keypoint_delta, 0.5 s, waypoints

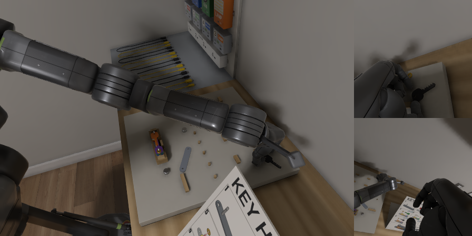R -175 -29 248, 0 100 0, 100 0 1, 11, tips 18 29 106, 17 65 108, 6 44 74, -10 40 66, -21 39 60. L 181 507 335, 0 100 0, -77 0 -64, 14, tips 17 -27 106, 17 -67 108, 7 -43 74, -10 -40 66, -21 -39 60. Base. Camera 533, -8 70 71, 99 12 0

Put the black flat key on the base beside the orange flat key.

R500500500496500500505500501t500499500i500501500m500500500r500500499l501500500 L500506500504499502497499497t499500500i500500500m500500500r500500500l500500500 B500500500
